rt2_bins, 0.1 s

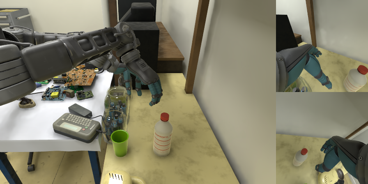R 636 -186 319, 0 1 -100, 69 -72 -1, 54, tips 15 13 124, 21 82 126, 4 82 125, -12 83 122. L 625 -11 255, 39 -38 -84, -76 -65 -6, 96, tips 15 12 123, 21 -106 124, 4 -106 125, -13 -107 122. Camera 532 -710 670, 11 84 -53, 99 -13 0

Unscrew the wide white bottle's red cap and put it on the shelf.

0 140 130 123 127 129 126 106 128 128 128 128 128 128 128 128 128 128 128 128 133 113 119 120 123 133 0 128 128 128 128 128 128 128 128 128 128 128 128
